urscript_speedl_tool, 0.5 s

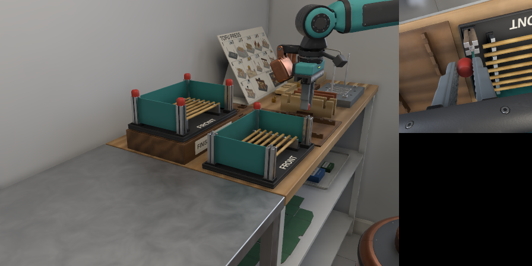R 298 307 1010, 0 100 1, -55 0 -83, 20. Base. Camera 439, 0 36 93, 100 1 0

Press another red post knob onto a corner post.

speedl(in_tool([0.008, 0.008, 0.010, 0.01, 0.01, 0.01]), a=5)
rq_move(255)
set_base([0.000, 0.000, 0.000])
